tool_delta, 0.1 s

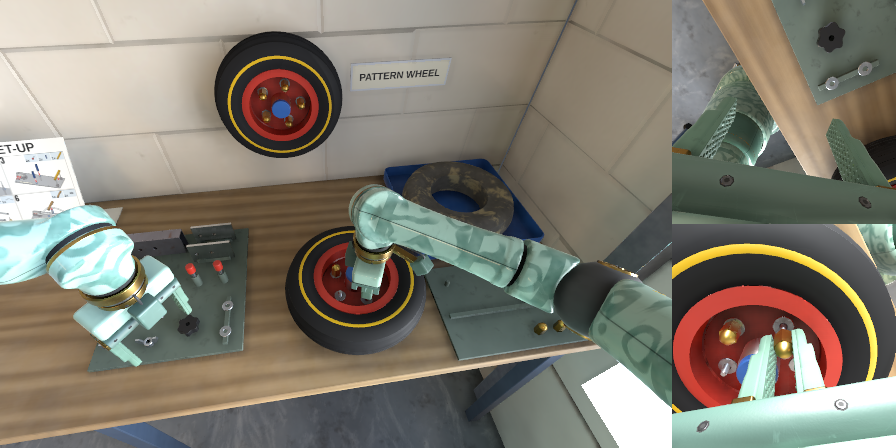R 63 552 343, 0 100 1, -27 1 -96, 17. L -276 487 225, 0 100 0, 51 0 86, 87. Base. Head -9 47. Camera 674, 0 73 68, 100 0 0

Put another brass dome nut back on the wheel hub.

R500500502500500500495 L500500500 B500500500 E499500
